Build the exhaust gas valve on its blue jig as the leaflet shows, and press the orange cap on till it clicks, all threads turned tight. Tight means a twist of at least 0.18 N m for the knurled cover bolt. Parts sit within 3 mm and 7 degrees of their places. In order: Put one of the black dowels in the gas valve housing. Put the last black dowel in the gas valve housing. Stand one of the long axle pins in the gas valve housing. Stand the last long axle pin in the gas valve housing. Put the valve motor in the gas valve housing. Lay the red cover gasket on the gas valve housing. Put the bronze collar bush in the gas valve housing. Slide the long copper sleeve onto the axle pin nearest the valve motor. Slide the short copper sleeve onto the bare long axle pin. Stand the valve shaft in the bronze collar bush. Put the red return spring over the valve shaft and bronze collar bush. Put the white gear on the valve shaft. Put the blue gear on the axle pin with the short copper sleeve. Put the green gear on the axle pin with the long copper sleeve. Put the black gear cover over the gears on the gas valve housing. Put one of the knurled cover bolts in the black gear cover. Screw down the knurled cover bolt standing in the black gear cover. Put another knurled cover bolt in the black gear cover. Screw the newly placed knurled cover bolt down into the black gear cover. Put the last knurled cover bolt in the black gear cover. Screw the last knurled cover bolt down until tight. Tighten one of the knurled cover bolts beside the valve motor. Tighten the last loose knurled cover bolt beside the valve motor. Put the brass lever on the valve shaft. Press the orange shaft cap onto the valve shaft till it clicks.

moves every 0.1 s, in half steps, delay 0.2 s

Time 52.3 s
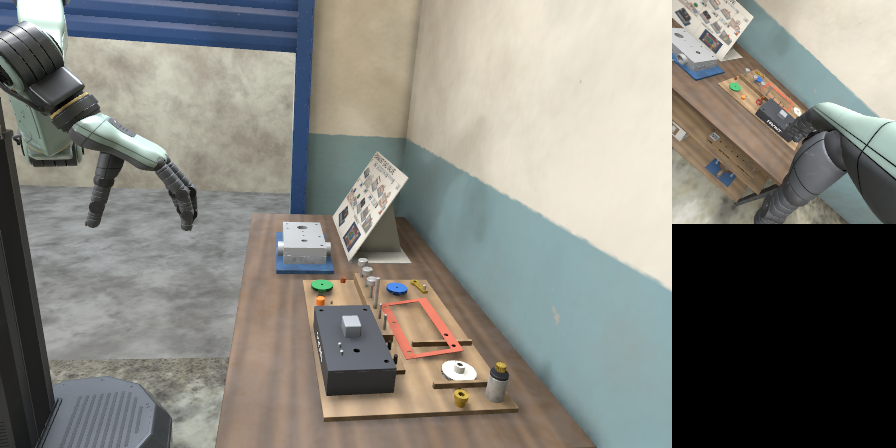C519 R428561420500600500597500526115t519487648i527625649m505626650r484626645e364543475

hold
B500500498
B500500493
B500500485
B500500478
R498500499 B500500471
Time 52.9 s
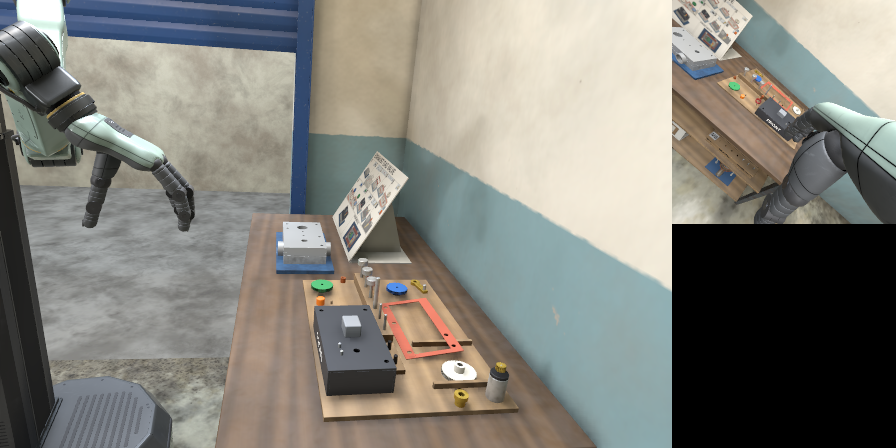C519 R426561419500600500597500524115t519487648i527625649m505626650r484626645e364543474

B500500465
R498500499 B500500459
B500500453
B500500448
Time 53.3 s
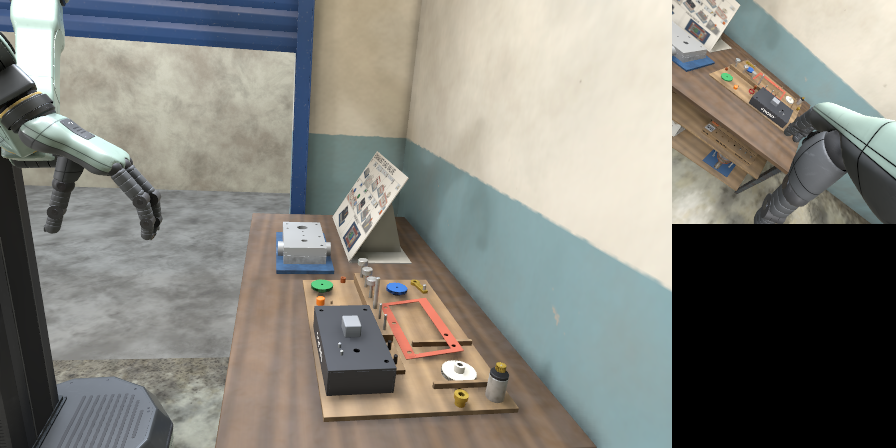C519 R416561409500600500599500515115t519487648i527625649m505626650r484626645e359543470

R498500499 B500500444
B500500441
B500500437
B500500434
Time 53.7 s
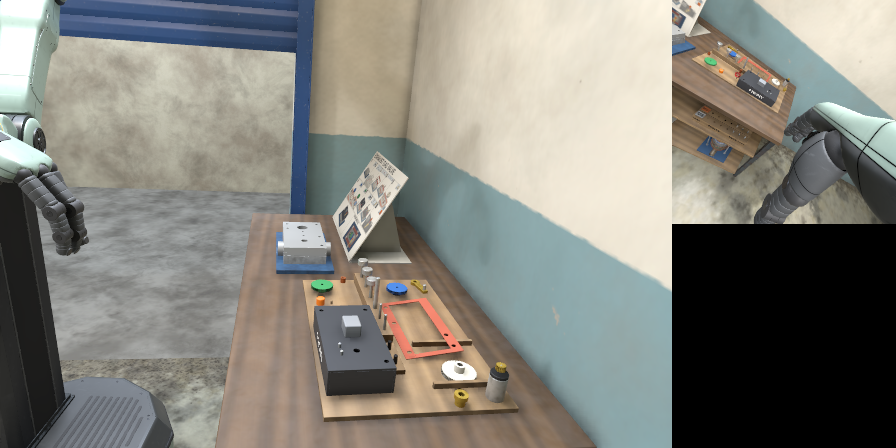C519 R395561394500600500600500499115t519487648i527625649m505626650r484626645e350543464

B500500433
B500500433
B500500432
B500500433
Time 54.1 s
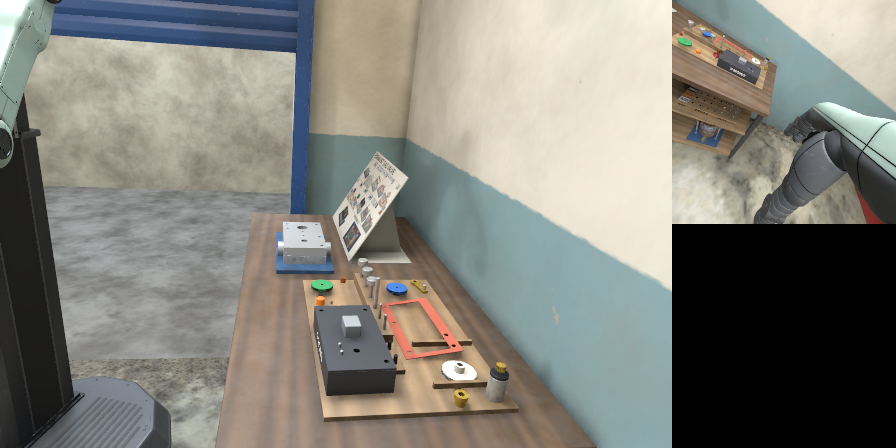C519 R367561380500600500598500479115t519487648i527625649m505626650r484626645e337543458

B500500435
B500500437
B500500440
B500500443
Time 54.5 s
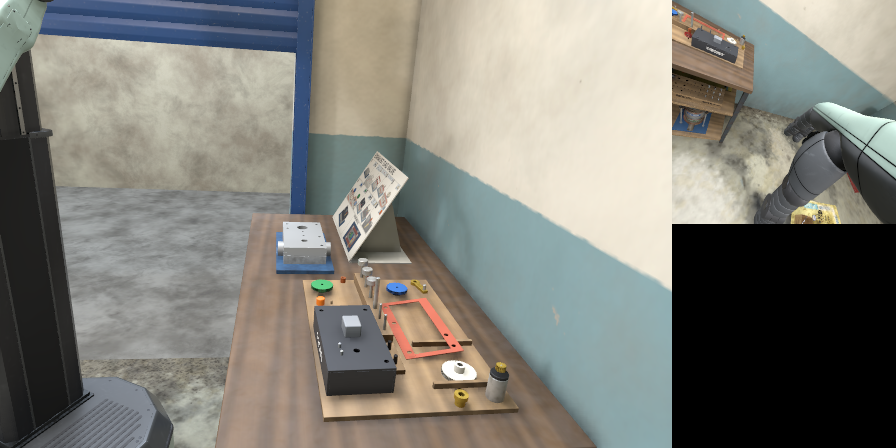C519 R337561373500600500591500460115t519487648i527625649m505626650r484626645e323543455

B500500448
B500500453
B500500459
B500500465
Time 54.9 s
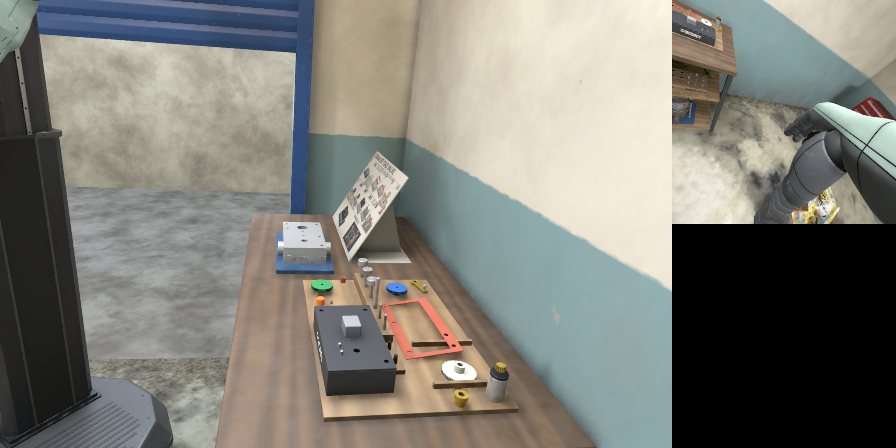C519 R311561372500600500583500445115t519487648i527625649m505626650r484626645e311543455

B500500471
B500500477
R503498499 B500500485
R504498500 B500500492
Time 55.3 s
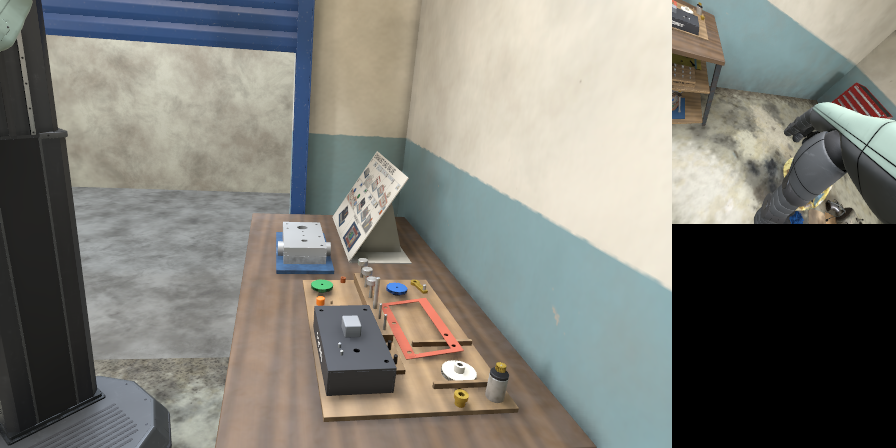C519 R295561373500600500577500437115t519487648i527625649m505626650r484626645e303543456

B502500498
B510500500
B521500501
B531500501
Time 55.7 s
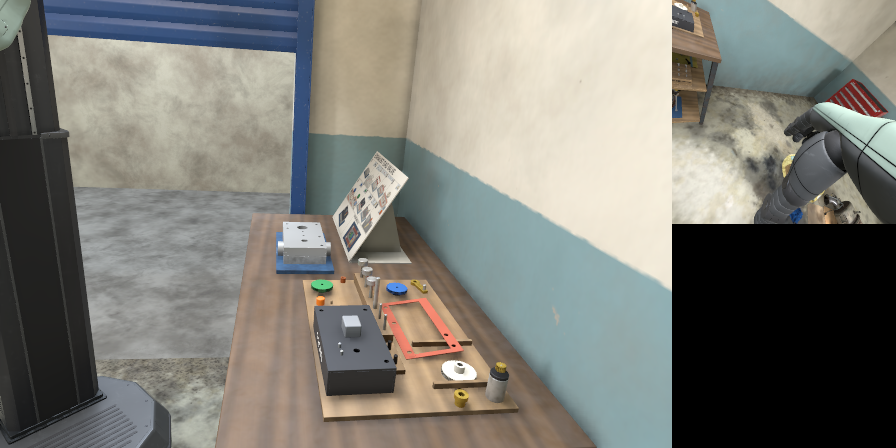C519 R293561373500600500576500435115t519487648i527625649m505626650r484626645e302543456

B540500501
B548500501
B553500501
B556500501
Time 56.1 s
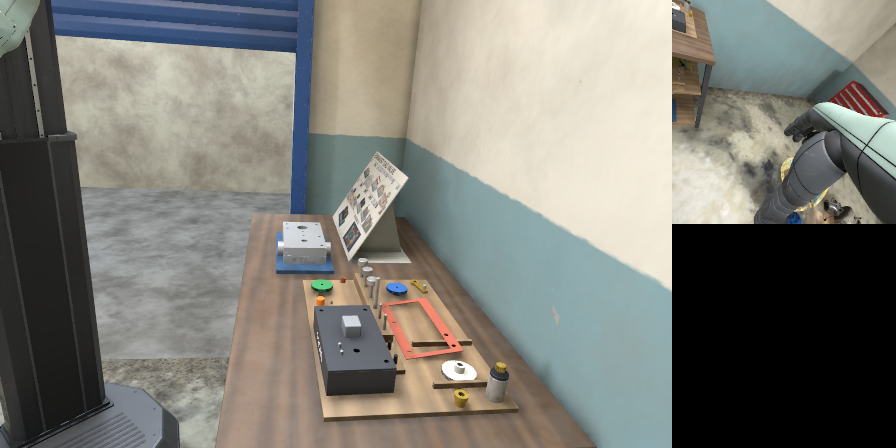C519 R305561363500600500576500435115t519487648i527625649m505626650r484626645e311543448

B558500500
B557500500
B554500501
B549500501
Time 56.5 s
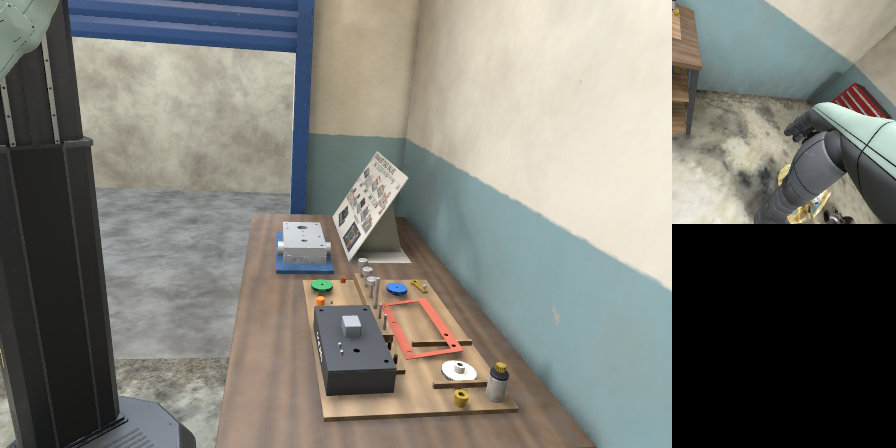C519 R324561347500600500576500435115t519487648i527625649m505626650r484626645e330543432

B542500500
B533500500
B523500500
B512500500
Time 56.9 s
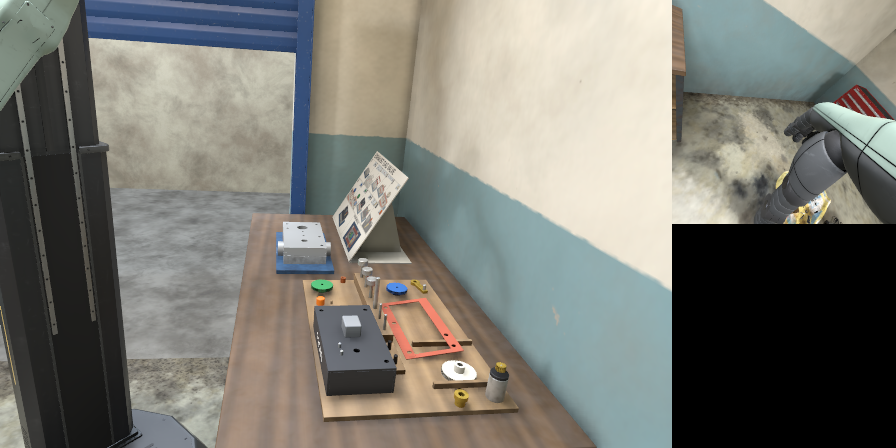C519 R340561333500600500576500435115t519487648i527625649m505626650r484626645e347543418

B503500503
B500500511
B500500522
B500500534
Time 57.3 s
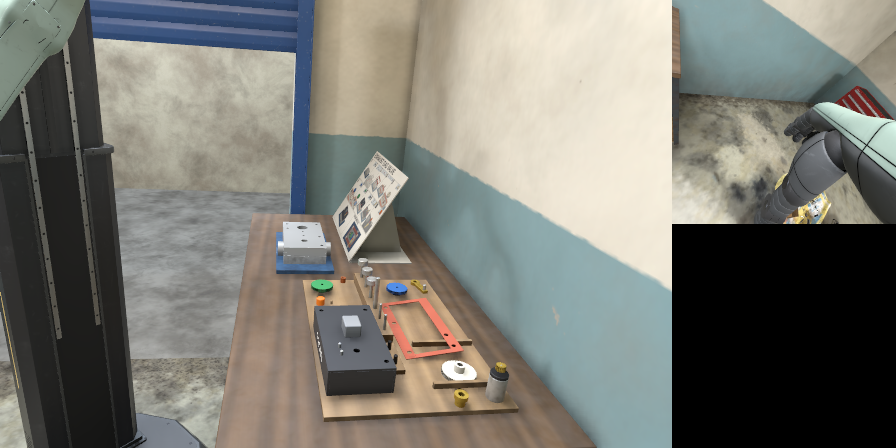C519 R344561331500600500577500436115t519487648i527625649m505626650r484626645e352543414

R508502498 B499500544
B500500552
B500500557
B500500560
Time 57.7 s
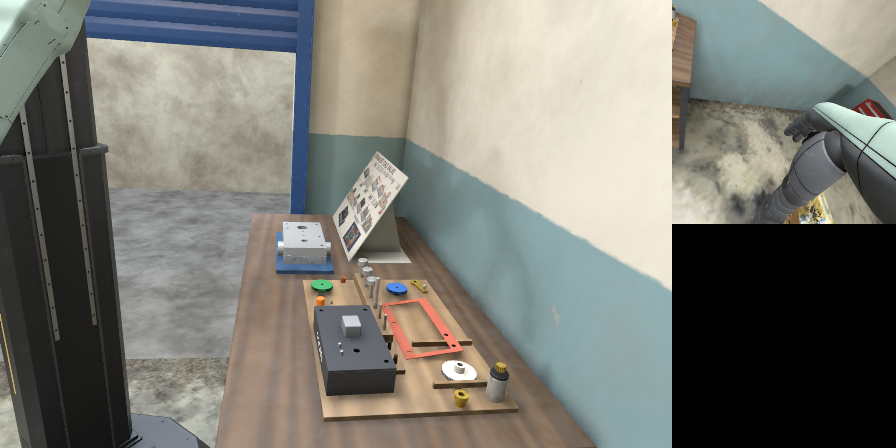C519 R361561329500600500583500445115t519487648i527625649m505626650r484626645e358543413

B500500561
R503500499 B500500559
B500500555
B500500549
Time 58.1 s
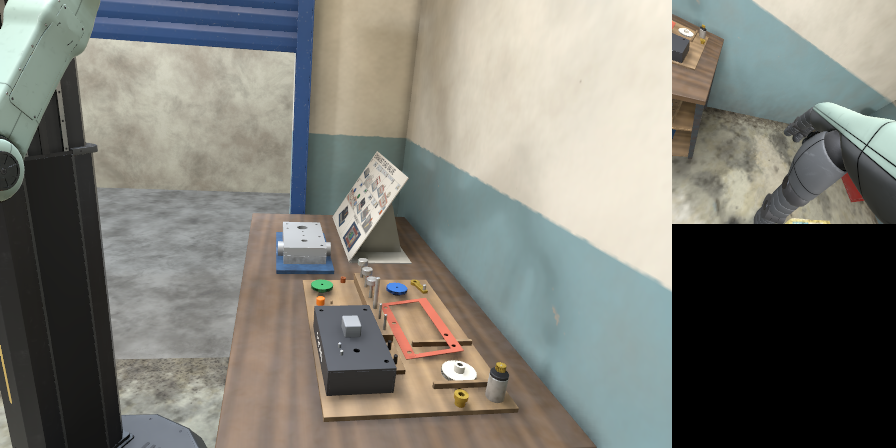C519 R389561331500600500592500461115t519487648i527625649m505626650r484626645e371543413

R497500501 B500500541
B500500531
B500500519
R498500499 B500500508
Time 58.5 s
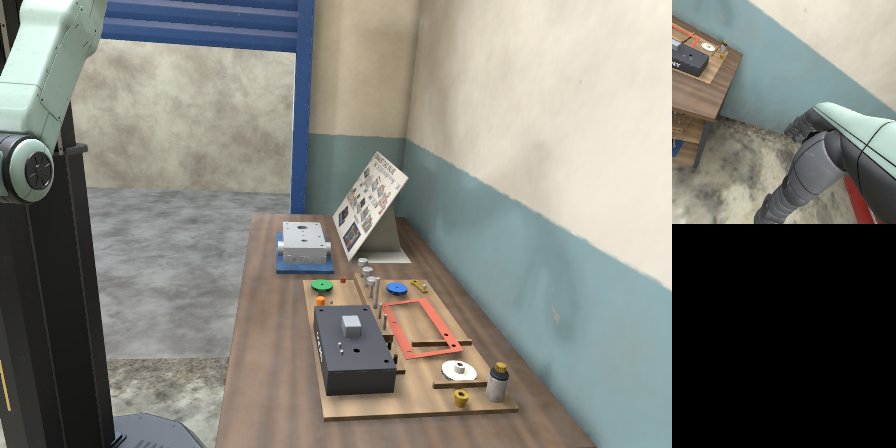C519 R411561336500600500597500474115t519487648i527625649m505626650r484626645e382543415

R496500500
hold
hold
hold
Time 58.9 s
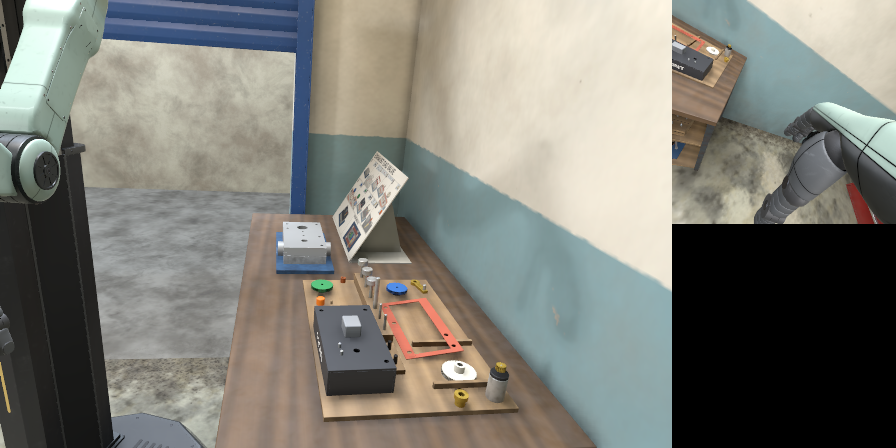C519 R414561337500600500597500476115t519487648i527625649m505626650r484626645e384543415

hold
Rm500499500
Ri498500500m500482500r500490501
Ri495500500m500452485r500456495
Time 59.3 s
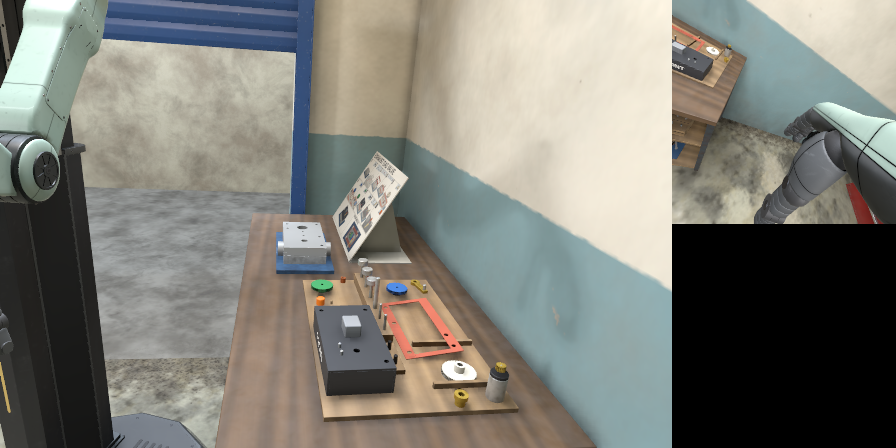C519 R414561337500600500597500476115t519487648i527625649m505626650r484626645e384543415

Ri493500499m502437458r502427464
Rm503451445r503440441
Rm503478459r503473448
Rr501496472
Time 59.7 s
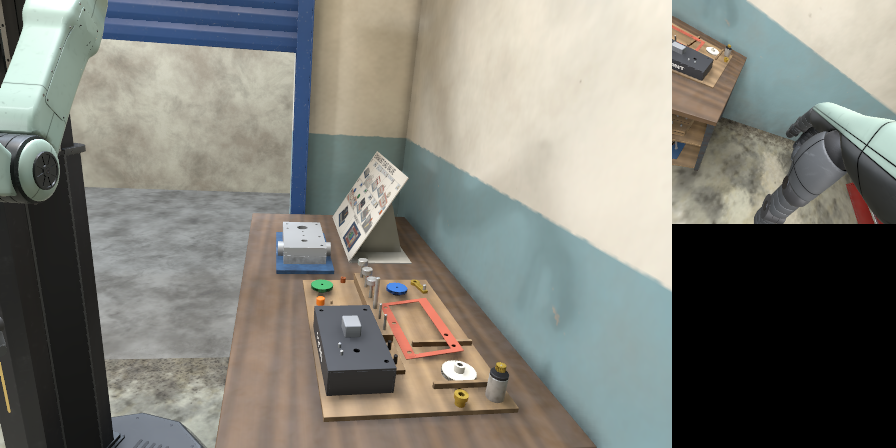C519 R413561337500600500597500476088t519487648i521625649m506564619r485560623e384543415

Rm500499494
Rr500500495
Ri500498501
R516500509500496500500t500503501i500490502
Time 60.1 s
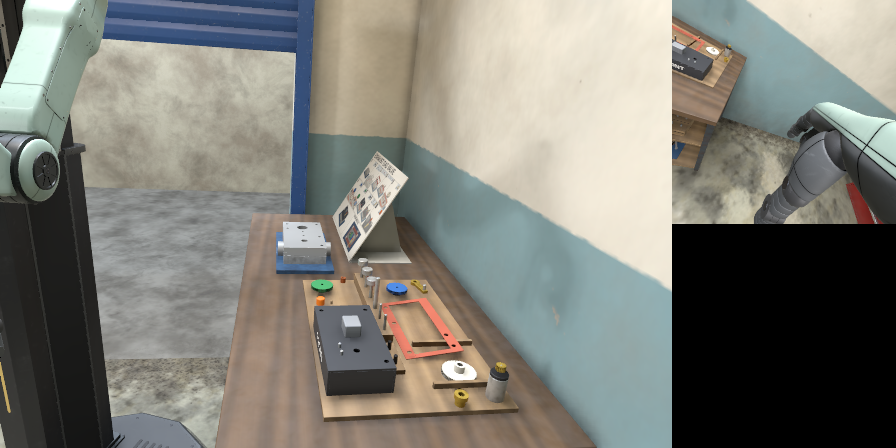C519 R413561337500600500597500476083t520487647i520625648m508552590r487548582e384543415

R540500522500490500500t500507501i500486501
R570500539500484500500t500510501i500487500
R595500551500480500500t500511500i500490500
R608500558500476500500t500510500i500490500
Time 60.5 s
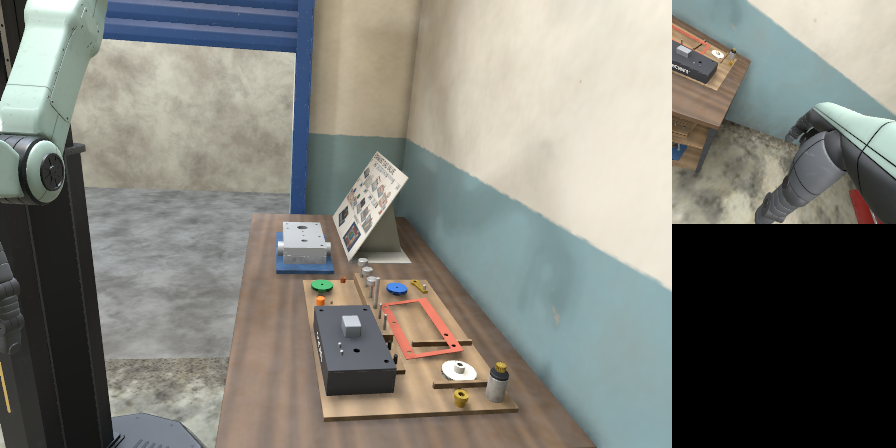C519 R419561340500600500598500481071t520492649i520612650m508552589r487548580e386544416

R610500561500476500500t500510500i500489500
R610500561501476498500t500510500i500489500
R609500559501474498500t500511500i500490500
R609500559501474498500t500511500i500490500
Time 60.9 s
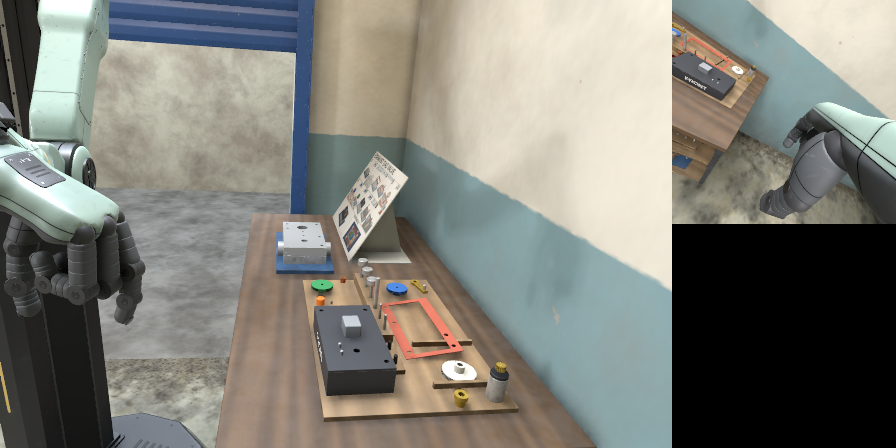C519 R443561353499600499600501499051t520506649i520599650m508552589r487548580e396546420

R611500560501476498500t500511500i500490500
R611500560501476498500t500510500i500489500
R611500560501474498500t500510500i501489500
R609500559501474498500t500510500i500495500
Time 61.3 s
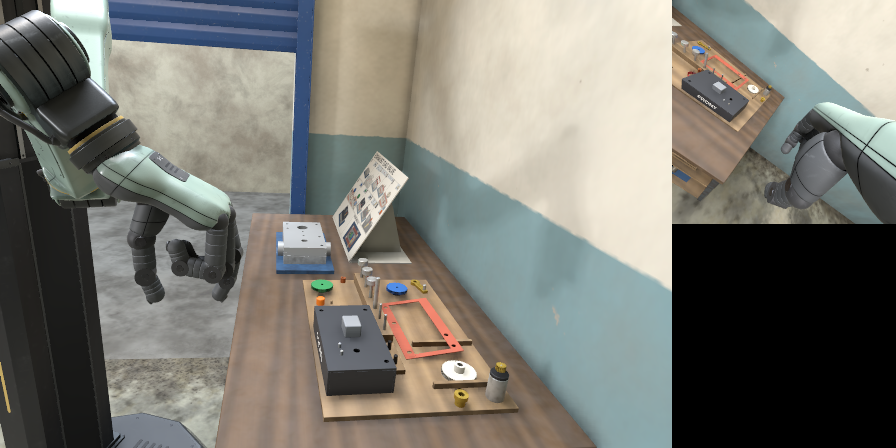C519 R467561366500600500598501518031t520519649i520586650m508552589r487548580e407546423

R609500559501476498500t500510500i500496500
R611500560501476498500t500499500i500499500
R610500561501476498500t500506498i501490498m500500499r500500499
R611500560499476497500t500502500i500499500m500500501r500500501
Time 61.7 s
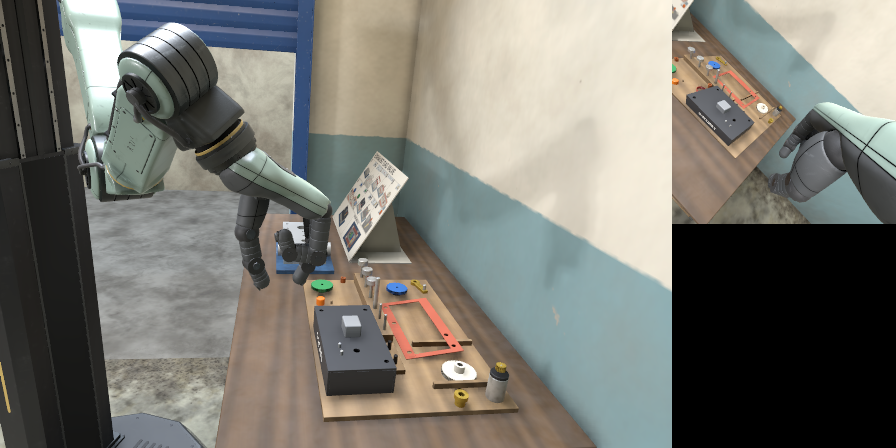C519 R492561379499600500593501537015t520531649i520578650m508552589r487548580e420543425

R611500560499474497500t500504500i500500501m500500501r500500501
R611500560501474498500t500502501
R611500560501476498500t500505499i501495499m500500499r500500499
R607498555499478497500t500502500i500500499m500501500
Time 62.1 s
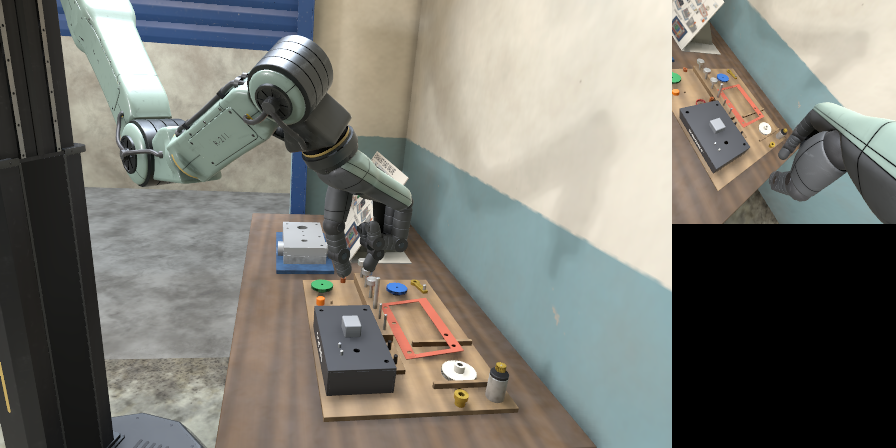C519 R516562392499600500584501554011t520534649i521576650m508552590r487548580e434536427

R600498551499478497500
R580498542499482497500i499503501
R558498532499488497500r500500501
R532498516499494497500
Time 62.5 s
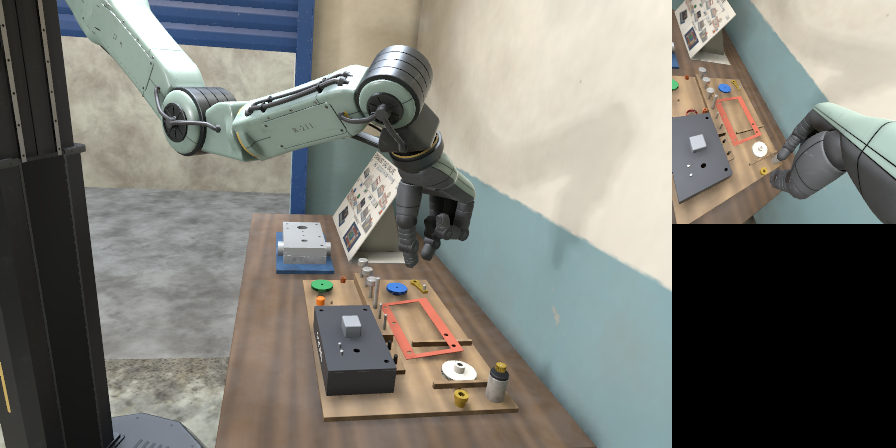C519 R539562404499600500573501568009t520536649i521575650m508553590r487548579e451523428

R511498504
hold
R499500497501500498500
hold
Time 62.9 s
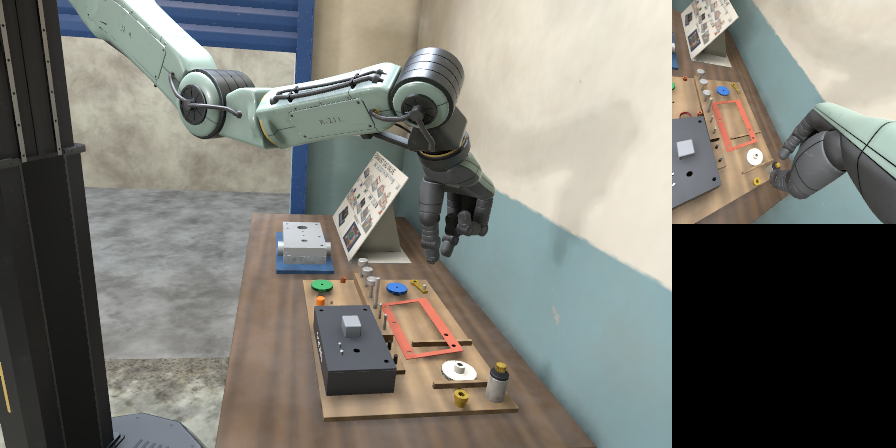C519 R545562407499600500570501571009t520536649i521576651m508553590r487548580e457516429

R500500500
R500506500
R500518500e500520500
R500534500e500538500
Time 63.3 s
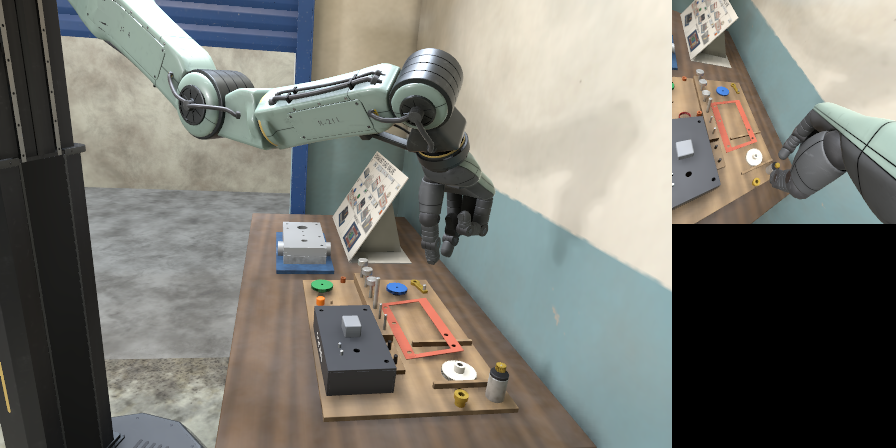C519 R545562407500600500570500571009t520536649i521576650m508553590r487548580e457516429

R500548500e500548500
R500550500e499546502
R500546500e499544502
R500534500e500542500
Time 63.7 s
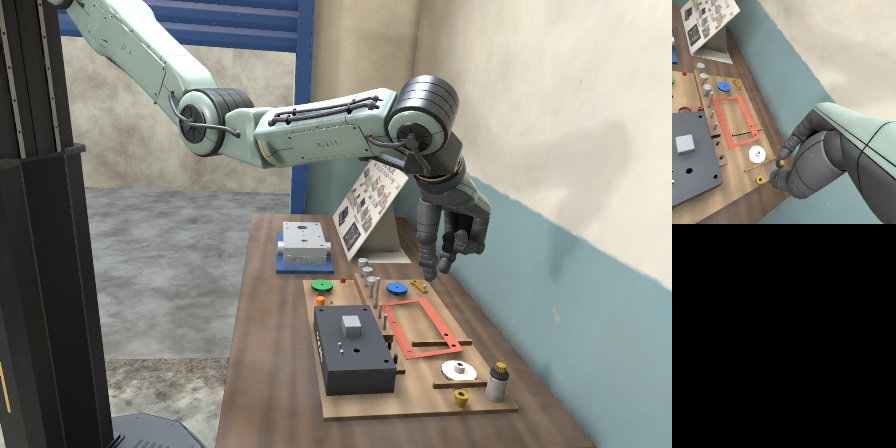C519 R545570407500600500570500571009t520536649i521576650m508553590r487548580e457523429

R500520500e500528500
R500506500
hold
hold
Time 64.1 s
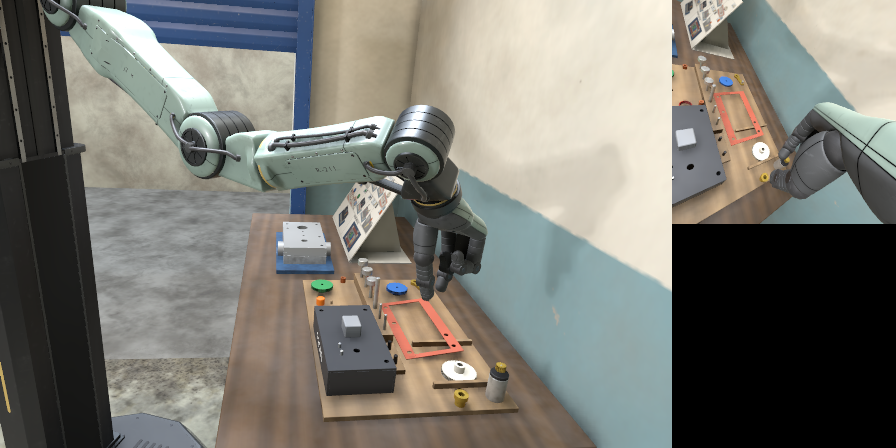C519 R545577407500600500570500571009t520536649i521576650m508553590r487548580e457532429

hold
R496508507498514499500t500502500i501497500
R495514513499528497500i501496499r500500499
R491520520497540496500t500508498i501491497m500499498r500500498
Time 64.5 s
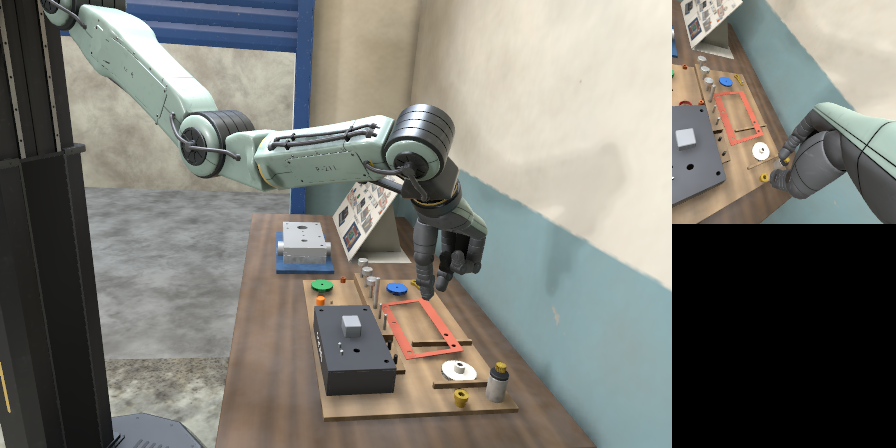C519 R545577407500600500571500570009t520536649i521576651m508553590r487548580e457531429

R489522524496546495500t500502500i499500500m500499500r500500499
R487528527496552495500t500503499i500497499m500500499
R489530528496558495500t501506498i501494498m500500497r500501497
R490532531496560495500t500498501i500503501m500500501r500500501
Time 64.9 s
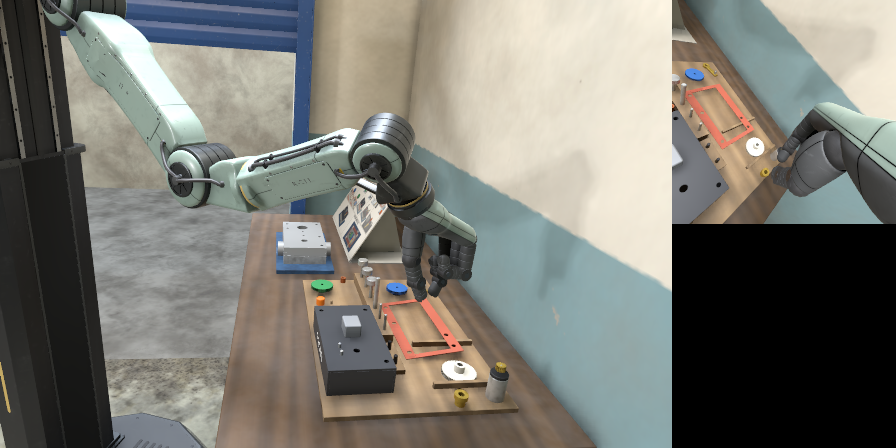C519 R543581411503600497590499545001t520541648i521570649m508552589r487548579e448546437

R488532530495562497500i499506502m500500502
R488532530494562499500
R491530529492560498500
R491532529492560498500
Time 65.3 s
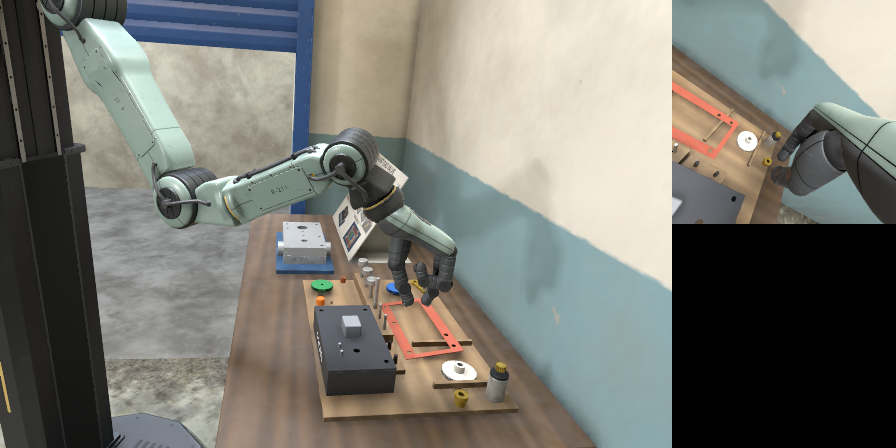C519 R541588417503600493600497499003t520540649i521572650m508552590r487548579e438561451

R490532531493562501500
R491532529492562502500
R492532530492562502500
R491532529492558502500
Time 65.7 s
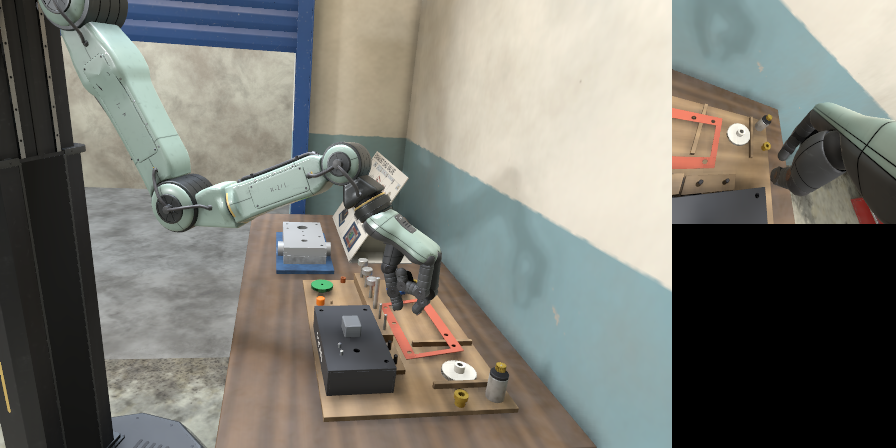C519 R538594424499599488589495455005t520539649i521573650m508553590r487548580e432567462

R493528526494554503500
R495522520495546504500
R496516516495534504500
R497510510498518503500
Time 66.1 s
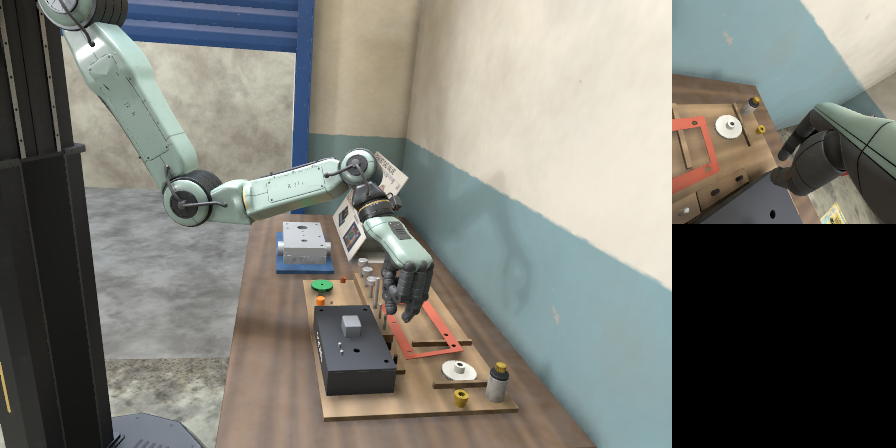C519 R536601429493599486562493422005t520539649i521573650m508553590r487548580e435567470

R498504503499506502500
hold
hold
hold
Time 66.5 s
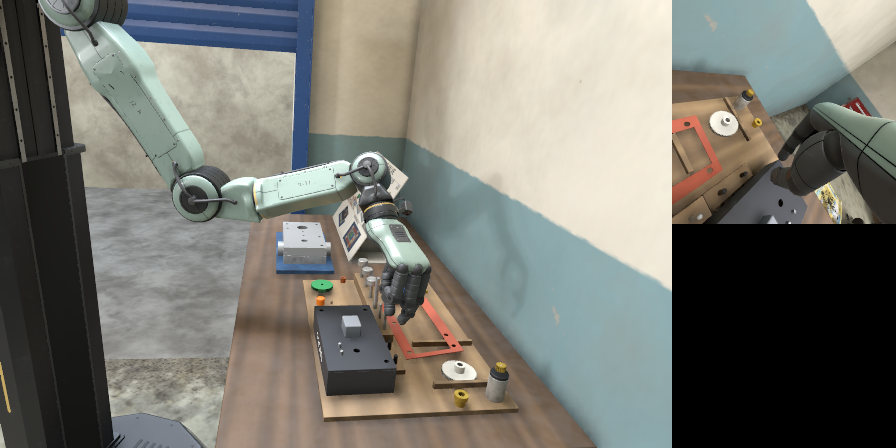C519 R536602431489598485552493415005t520539649i521573650m508553590r487548580e438565472

R500506500
R500520500e503516499
R500536500e502534501
R500544500e502542501
R500540500e502540501
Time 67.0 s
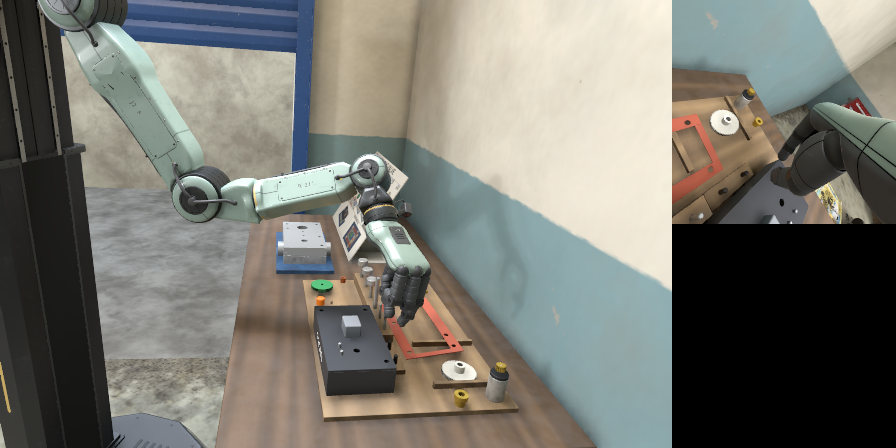C519 R535604431489598485552493415005t520539649i521573650m508553590r487548580e438566472

R500530500e503536499
R500514500e503520499
hold
hold
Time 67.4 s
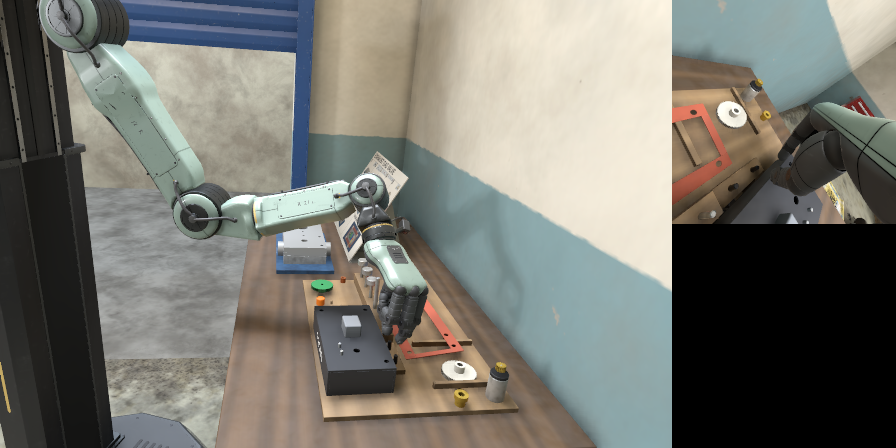C519 R536613431489598485552493415005t520539649i521573650m508553590r487548580e438575472

hold
hold
R510512503
R518524508
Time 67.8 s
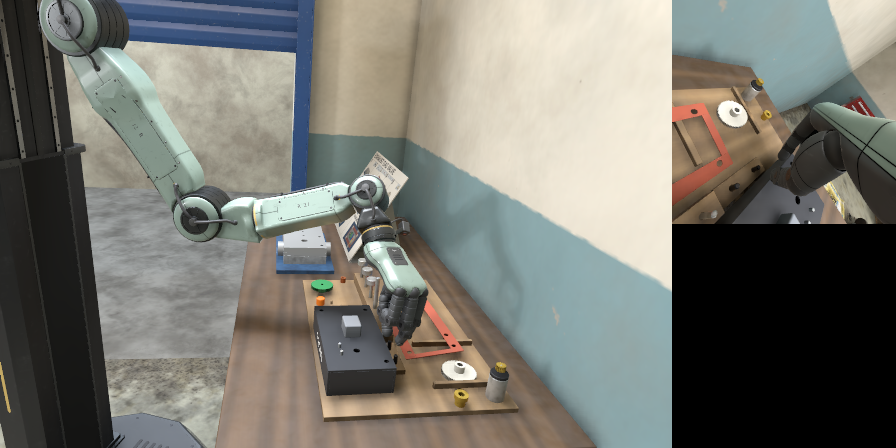C519 R536613431489598485552493415005t520539649i521573650m508553590r487548580e438575472

R514536508
R503542502
R500534500
R500522500
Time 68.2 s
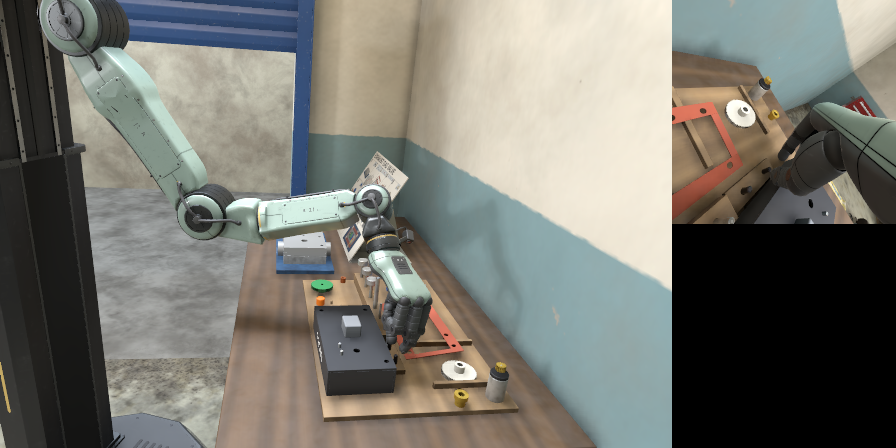C519 R538619432489598485552493415005t520539649i521573650m508553590r487548580e440574473

R500518500
R500516500
R498510499
hold
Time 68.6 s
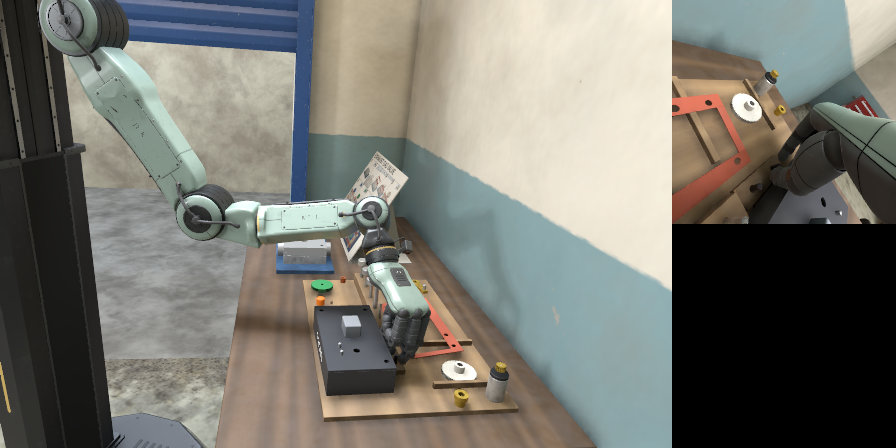C519 R538625432489598485552493415005t520539649i521573650m508553590r487548580e439574473

hold
hold
Rt500503500i500498500
Rt500506500i501495500
Rt500506500
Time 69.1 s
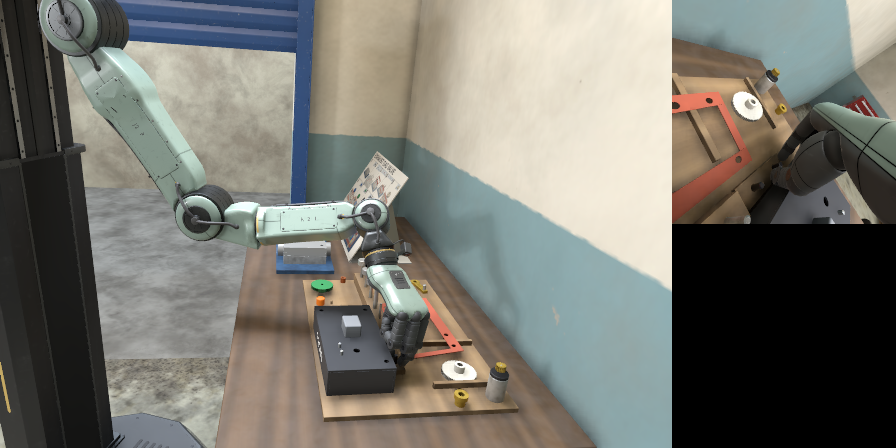C519 R538625432489598485552493415005t520539649i521573650m508553590r487548580e439575472

Rt500506500i501495500
Rt500501500i500498500
Rt500504498i500496498m500500499r500500499
Rt501508497i501492497m500499496r500500496
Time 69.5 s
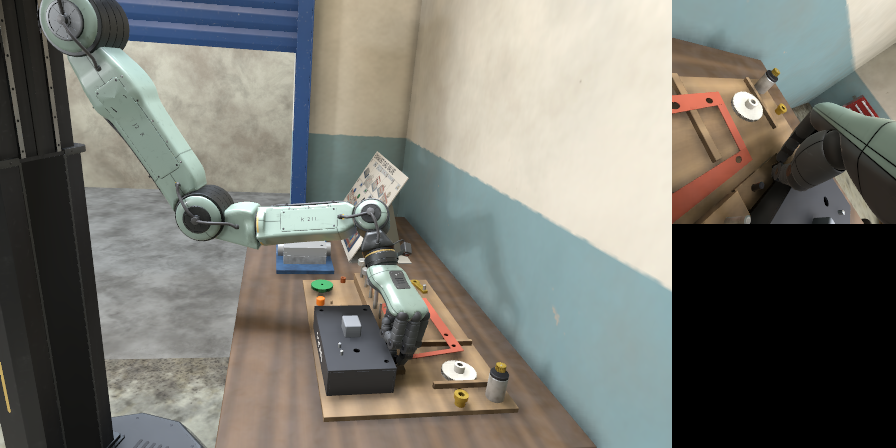C519 R538625432489598485552493415000t520544649i522569651m508553590r487548580e439575472

hold
R500496500m500500496r500500496
R500482500m500500496r500500497
R501462503m500500496r500500497
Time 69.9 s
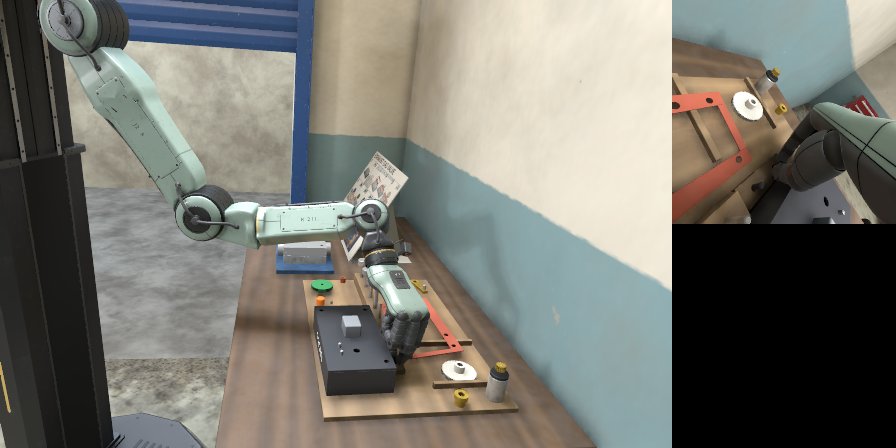C519 R538625432489598485552493415000t520545649i522567650m508552587r487548576e439575473

R495440513m500500496r500501497
R487428527502496501500
R472432558501488503500m500500496r500501497
R461442586499482502500
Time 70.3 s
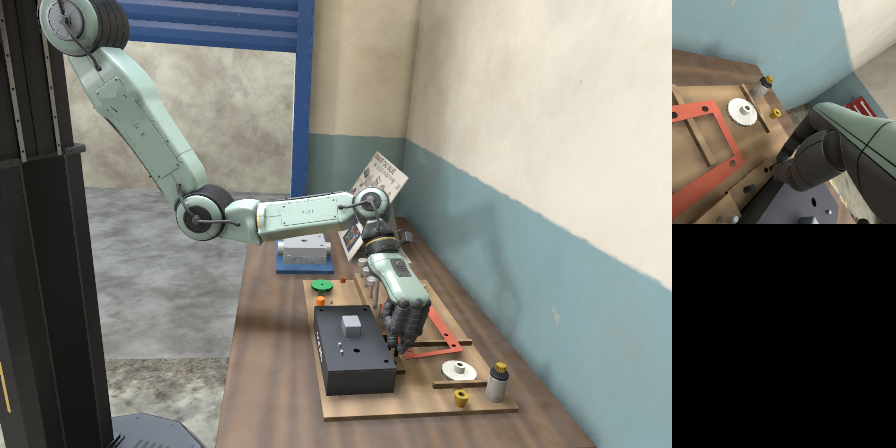C519 R538617433490598485552493415000t520545649i522567650m508552582r487549572e439575473

R453458604499480502500m500500497r500501497
R449474611499478502500
R448484613501476503500m500501498r500501498
R448490613501476503500
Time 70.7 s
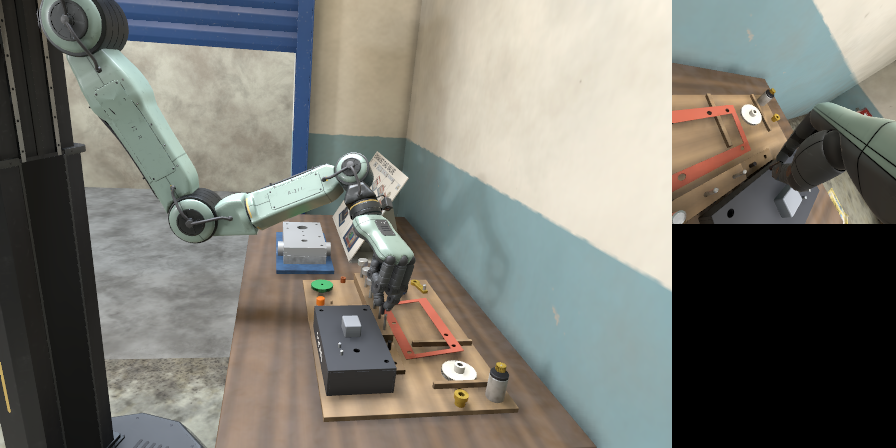C519 R530605450492598484562492422000t520545649i522567650m508552578r487550569e432579479

R450496614502478501500
R450500614502478501500
R447502615501476503500
R448502613501476503500
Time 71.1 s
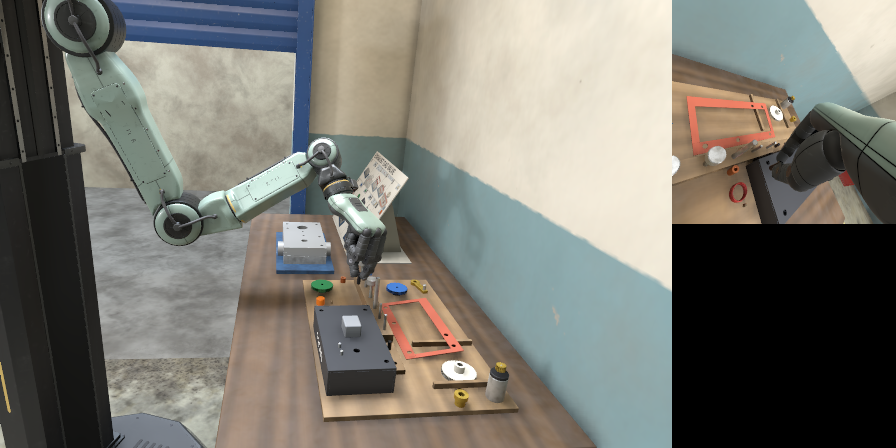C519 R520602474495598482575492434000t520545649i522567650m508553576r487551567e421584485

R448502613501476503500
R447502615502478501500
R449502616502478501500
R447502615501476503500
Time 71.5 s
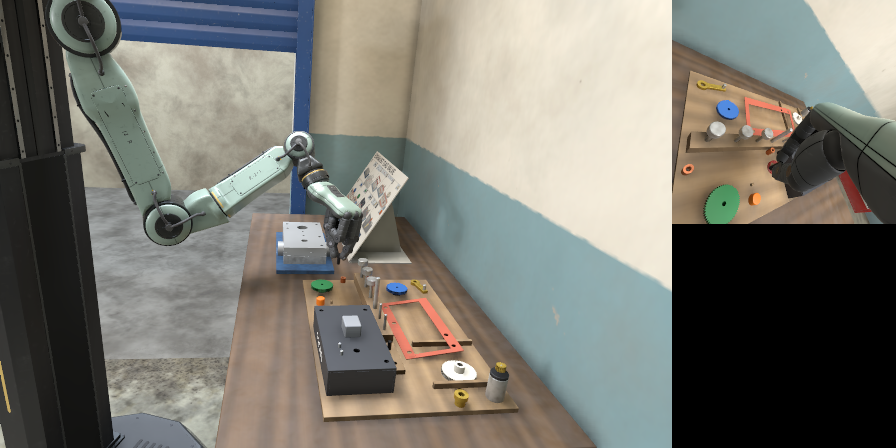C519 R508602499497598481585492448000t520545649i522567650m508553576r487551567e412586490

R447502615501476503500
R448502613503476502500
R448502613503476502500
R447502615502476501500
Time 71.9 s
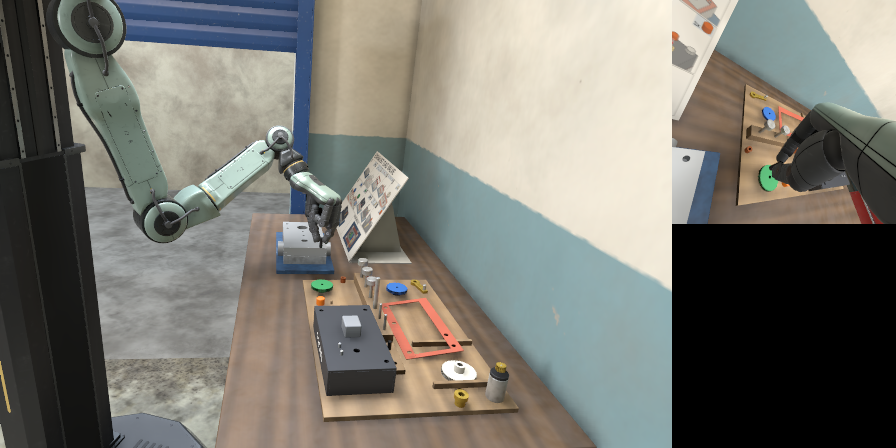C519 R497602524501598480593492464000t520545649i522567650m508553576r487551567e407587495

R449502616502476501500
R450502614502478501500
R448502613502478501500
R448506613501476503500
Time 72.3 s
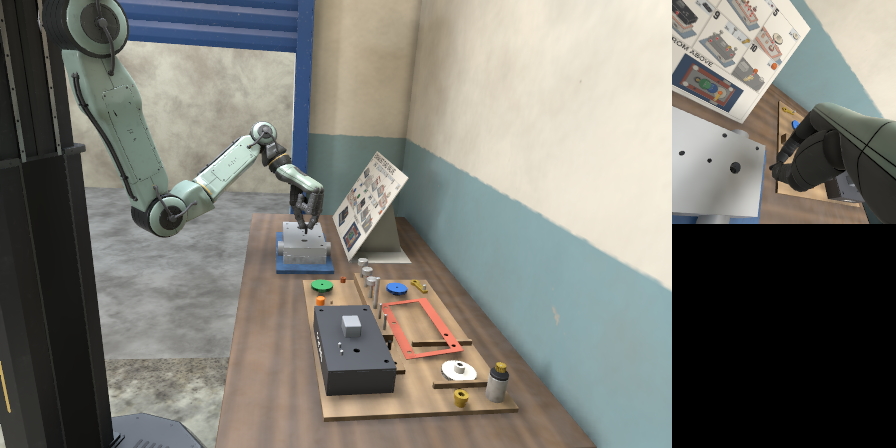C519 R487602549504598481598492481000t520545649i522567650m508553576r487551567e404586502

R453514604502478501500
R459522589502482501500
R471530560502488501500
R485532531502492501500
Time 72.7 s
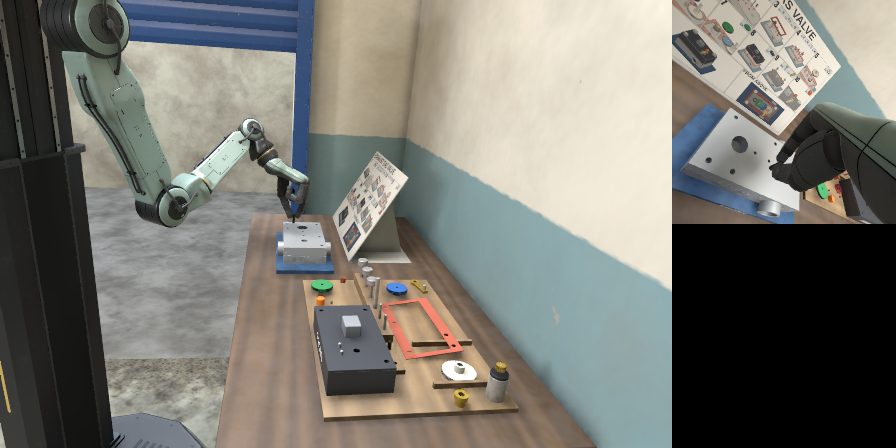C519 R476604573507598482600492497000t520545649i522567650m508553576r487551567e403583511

R496522511
hold
R500500500
hold
